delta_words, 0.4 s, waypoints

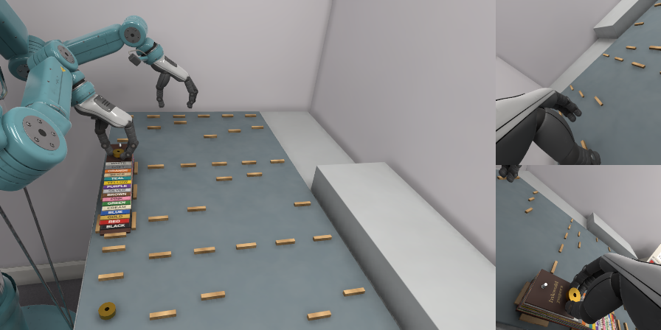R -259 428 705, 0 100 0, 100 0 -7, 17, tips 14 31 124, 24 63 125, 6 62 125. L -172 409 974, 0 100 0, -97 0 -24, 66, tips 15 -7 124, 21 -87 126, 4 -87 125. Base. Camera 512, 5 52 85, 99 -10 0

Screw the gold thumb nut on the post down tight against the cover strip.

R left 2 up 1 away 2 cw 14 close 15t504507498i499495498m500496498 L away 1 tipaway 0 close 1t500500500i500500500m500500500 B500500500
